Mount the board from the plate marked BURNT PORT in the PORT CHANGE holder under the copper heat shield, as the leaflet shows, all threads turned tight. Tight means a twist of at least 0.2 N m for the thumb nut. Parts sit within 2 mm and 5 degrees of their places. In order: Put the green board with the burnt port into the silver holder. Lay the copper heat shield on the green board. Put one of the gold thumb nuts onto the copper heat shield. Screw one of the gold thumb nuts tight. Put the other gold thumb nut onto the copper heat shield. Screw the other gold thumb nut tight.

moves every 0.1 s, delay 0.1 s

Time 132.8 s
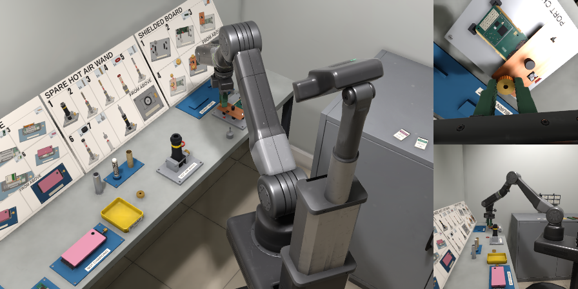C544 R504833659500600500512500401025e514718586

R500499499500561500500
R500499499500561500500
R500499499500557500510
R500499499500536500508
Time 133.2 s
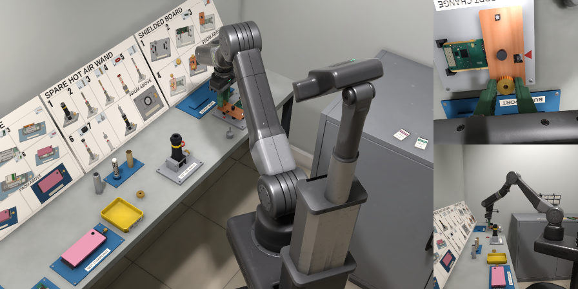C544 R504833659500600500424500435025e514718586

R500499499500513500500
hold
hold
hold
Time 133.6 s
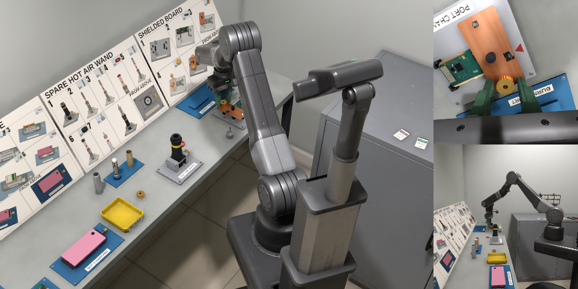C544 R504833658500600500417500445033e514718586

R501500500500496500500
R501500500500478500500
R501500499500458500500
R500500499500449500500
R500499499500447500500
